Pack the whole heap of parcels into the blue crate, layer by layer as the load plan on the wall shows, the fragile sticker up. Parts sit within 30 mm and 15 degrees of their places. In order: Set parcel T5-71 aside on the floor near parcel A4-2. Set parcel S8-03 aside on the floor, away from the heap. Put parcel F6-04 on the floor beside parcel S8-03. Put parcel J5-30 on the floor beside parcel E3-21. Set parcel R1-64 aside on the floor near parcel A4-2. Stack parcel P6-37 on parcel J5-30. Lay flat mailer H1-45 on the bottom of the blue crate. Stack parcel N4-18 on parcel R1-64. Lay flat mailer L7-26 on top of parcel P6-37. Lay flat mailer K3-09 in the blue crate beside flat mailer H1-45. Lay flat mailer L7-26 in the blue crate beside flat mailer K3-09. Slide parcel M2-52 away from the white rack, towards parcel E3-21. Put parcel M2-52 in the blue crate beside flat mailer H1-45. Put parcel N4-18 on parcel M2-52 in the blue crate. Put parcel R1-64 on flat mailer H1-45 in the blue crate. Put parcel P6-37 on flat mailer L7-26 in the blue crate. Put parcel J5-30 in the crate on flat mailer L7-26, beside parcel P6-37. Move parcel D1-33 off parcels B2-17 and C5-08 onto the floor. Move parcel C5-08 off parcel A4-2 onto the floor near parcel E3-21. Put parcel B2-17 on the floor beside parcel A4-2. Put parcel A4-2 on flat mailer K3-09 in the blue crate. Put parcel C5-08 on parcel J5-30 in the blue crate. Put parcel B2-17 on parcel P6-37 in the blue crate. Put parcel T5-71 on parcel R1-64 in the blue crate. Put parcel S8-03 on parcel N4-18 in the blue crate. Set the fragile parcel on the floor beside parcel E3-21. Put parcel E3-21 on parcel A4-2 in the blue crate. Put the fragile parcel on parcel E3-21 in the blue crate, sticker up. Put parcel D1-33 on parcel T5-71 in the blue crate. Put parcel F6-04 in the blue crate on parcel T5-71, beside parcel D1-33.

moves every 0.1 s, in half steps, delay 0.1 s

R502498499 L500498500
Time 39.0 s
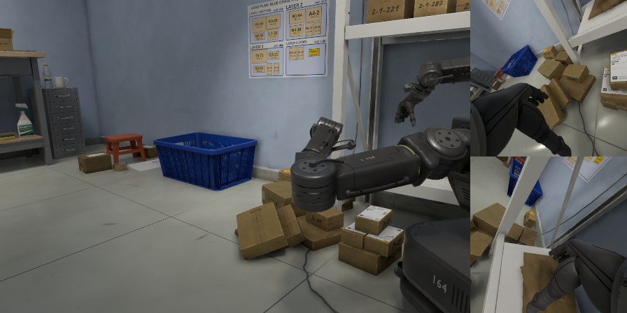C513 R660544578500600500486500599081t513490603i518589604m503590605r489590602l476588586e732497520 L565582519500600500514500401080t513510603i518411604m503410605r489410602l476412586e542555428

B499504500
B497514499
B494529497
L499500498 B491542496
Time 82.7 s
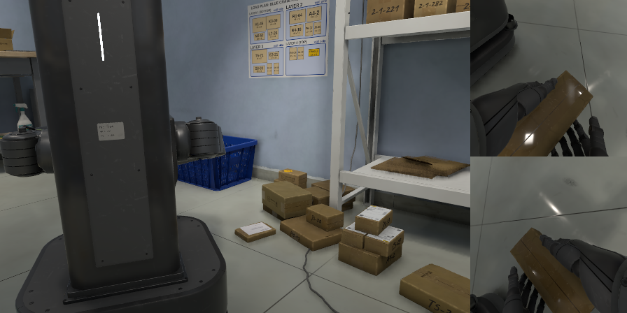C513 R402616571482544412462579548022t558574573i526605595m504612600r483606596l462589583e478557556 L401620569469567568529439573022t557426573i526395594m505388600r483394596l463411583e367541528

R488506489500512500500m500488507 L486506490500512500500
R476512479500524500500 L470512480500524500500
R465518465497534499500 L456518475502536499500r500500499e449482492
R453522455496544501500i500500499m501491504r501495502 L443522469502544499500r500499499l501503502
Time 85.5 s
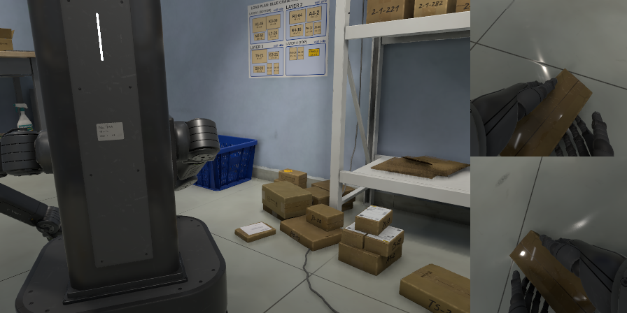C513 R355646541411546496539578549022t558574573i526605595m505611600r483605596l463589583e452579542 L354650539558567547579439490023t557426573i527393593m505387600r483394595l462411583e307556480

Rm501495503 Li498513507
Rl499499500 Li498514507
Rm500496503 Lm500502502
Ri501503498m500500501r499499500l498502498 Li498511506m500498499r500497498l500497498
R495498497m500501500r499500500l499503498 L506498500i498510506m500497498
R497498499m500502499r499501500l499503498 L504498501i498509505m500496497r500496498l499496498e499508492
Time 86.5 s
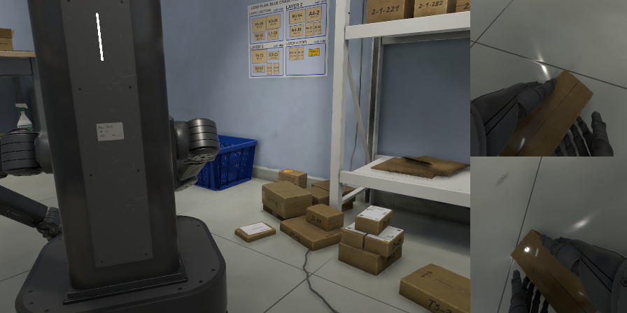C513 R356647540411545496538579549027t558574573i527610591m505616598r482610593l461594579e452580541 L354651539558567546578439490025t557426573i526395594m505382596r482389592l461407580e307558478

R505488503m500504496 L495490497i501496498e494502481
R504478501m500501499r500502499 L497478499i501494496e494498481
R503456501r501500500 L499456498i501495495
R500434500 L500432500i501496496
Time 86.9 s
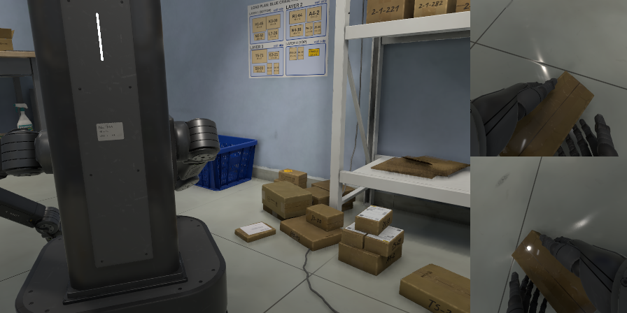C513 R356645541411545496537579549031t558574573i527613588m505621593r481615588l460596577e453580542 L354650538559566546578438490029t557426573i526391592m505378593r482386589l460404577e306559476

R500414500 L500416500
R500402500 L500404500
R500388500 L501388502
R503378501 L503376503500502500500
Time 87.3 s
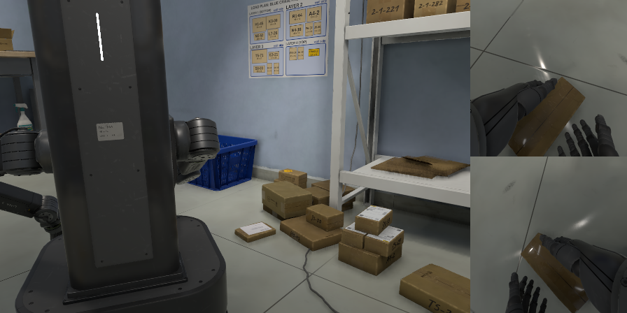C513 R356634541411545496537579549031t558574573i527613588m505621593r482614589l460596577e455574546 L354638538559566546578438490031t557426573i527387589m505378593r482386589l460404577e303553472

R511390509499506498500 L514388510497508499500e489444485
R528414520497514497500 L527412523496514495500
R549442538493526492500 L546438542491524492500
R567462555488536489500e541468522 L560456560488532489500
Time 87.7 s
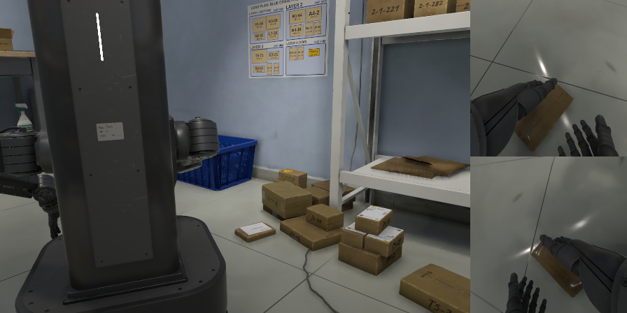C513 R358618542411545498539579547031t558574573i527613588m505621593r482614589l460596577e457566551 L355621540560567544577438488031t557426573i527387589m505378593r482386589l460404577e301545468

R582472567485542488500e549456526 L574464574485538488500
R587478572483546487500e546432529 L581468583485542488500
R593480574483546487500e549426528 L586468587484544489500
R593480576483546487500e550424523 L587470589484544489500
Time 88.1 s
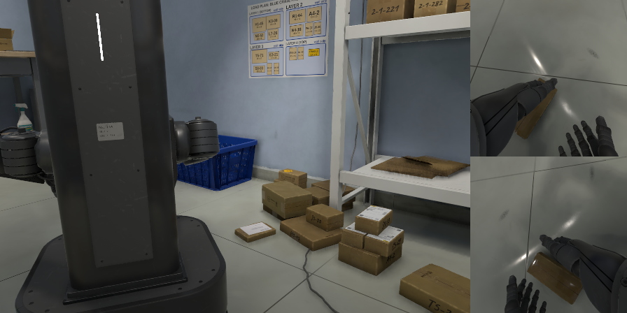C513 R369613551415551512552579533031t558574573i527613588m505621593r482614589l460596577e464560554 L365616549570565528571432480031t557426573i527387589m505378593r482386589l460404577e305541481

R593480576481544487500e553430518 L586470587482542489500
R589482571482542489500e557448513 L583472584484538491500
R575486559484534491500e547466507 L570476569487532492500
R557490544489524493500e539482504 L555482551490524495500
